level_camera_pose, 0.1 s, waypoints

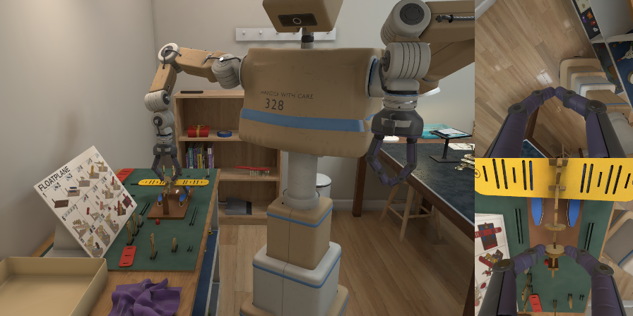R -282 517 1328, 0 100 0, 100 0 -3, 26, tips 0 -20 146, 0 23 146. L 310 274 685, 0 100 0, -85 0 53, 0, tips 0 9 145, 0 -5 146. Base. Camera 667, 0 31 95, 100 1 0
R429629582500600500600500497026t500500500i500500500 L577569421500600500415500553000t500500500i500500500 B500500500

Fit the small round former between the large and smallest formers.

R429635582500600500600500498011t500510497i500485496 L578569421500600500415500552000t500498499i500504498 B501500500
